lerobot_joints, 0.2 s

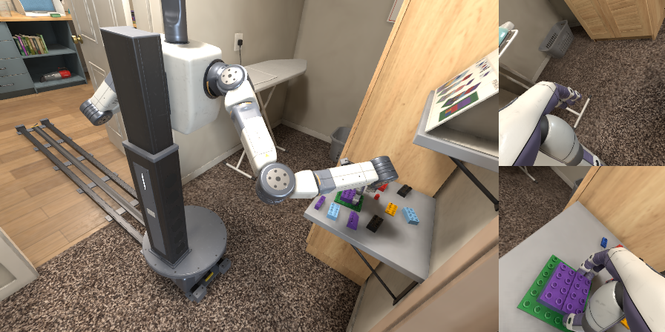R joints -47 44 66 87 88 -71 -49, 228 -689 30, 1 1 -100, 100 4 1, 57, tips 15 9 125, 24 81 126, 6 81 125, -10 43 56, -22 42 51. L joints -31 33 22 134 59 -74 -31, 319 301 -11, 0 0 -100, -77 64 0, 96, tips 15 12 123, 21 -106 124, 4 -106 125, -13 -107 122, -28 -104 102. Torso joints 638. Camera -552 -631 610, 71 37 -60, 53 -85 10
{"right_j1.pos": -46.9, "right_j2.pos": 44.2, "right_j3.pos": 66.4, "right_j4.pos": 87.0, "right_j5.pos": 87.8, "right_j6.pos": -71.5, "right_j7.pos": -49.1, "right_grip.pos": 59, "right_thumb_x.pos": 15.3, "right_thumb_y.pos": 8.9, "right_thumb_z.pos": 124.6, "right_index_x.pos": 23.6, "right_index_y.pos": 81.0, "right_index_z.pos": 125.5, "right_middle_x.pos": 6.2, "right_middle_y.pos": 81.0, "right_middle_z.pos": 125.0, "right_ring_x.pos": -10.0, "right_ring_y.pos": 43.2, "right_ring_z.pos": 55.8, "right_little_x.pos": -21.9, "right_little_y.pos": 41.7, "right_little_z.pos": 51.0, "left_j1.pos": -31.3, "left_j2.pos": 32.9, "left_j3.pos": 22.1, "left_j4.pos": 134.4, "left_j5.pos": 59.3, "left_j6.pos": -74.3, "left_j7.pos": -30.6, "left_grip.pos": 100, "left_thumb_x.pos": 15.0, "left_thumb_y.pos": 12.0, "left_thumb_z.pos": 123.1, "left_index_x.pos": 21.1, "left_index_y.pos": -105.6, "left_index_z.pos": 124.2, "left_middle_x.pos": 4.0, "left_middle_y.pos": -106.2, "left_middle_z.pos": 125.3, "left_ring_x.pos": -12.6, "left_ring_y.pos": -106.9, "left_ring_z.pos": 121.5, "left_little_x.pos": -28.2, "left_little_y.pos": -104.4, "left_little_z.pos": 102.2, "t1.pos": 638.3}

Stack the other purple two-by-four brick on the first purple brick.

{"right_j1.pos": -45.8, "right_j2.pos": 44.0, "right_j3.pos": 64.4, "right_j4.pos": 85.3, "right_j5.pos": 87.4, "right_j6.pos": -70.5, "right_j7.pos": -50.4, "right_grip.pos": 44, "right_thumb_x.pos": 18.9, "right_thumb_y.pos": 52.2, "right_thumb_z.pos": 113.6, "right_index_x.pos": 21.8, "right_index_y.pos": 58.5, "right_index_z.pos": 121.5, "right_middle_x.pos": 5.6, "right_middle_y.pos": 58.6, "right_middle_z.pos": 119.0, "right_ring_x.pos": -10.4, "right_ring_y.pos": 42.6, "right_ring_z.pos": 55.8, "right_little_x.pos": -21.4, "right_little_y.pos": 41.3, "right_little_z.pos": 51.4, "left_j1.pos": -30.9, "left_j2.pos": 33.0, "left_j3.pos": 21.6, "left_j4.pos": 134.6, "left_j5.pos": 58.8, "left_j6.pos": -74.6, "left_j7.pos": -30.0, "left_grip.pos": 100, "left_thumb_x.pos": 15.0, "left_thumb_y.pos": 12.0, "left_thumb_z.pos": 123.1, "left_index_x.pos": 21.1, "left_index_y.pos": -105.6, "left_index_z.pos": 124.2, "left_middle_x.pos": 4.0, "left_middle_y.pos": -106.2, "left_middle_z.pos": 125.3, "left_ring_x.pos": -12.6, "left_ring_y.pos": -106.9, "left_ring_z.pos": 121.5, "left_little_x.pos": -28.2, "left_little_y.pos": -104.4, "left_little_z.pos": 102.2, "t1.pos": 637.7}
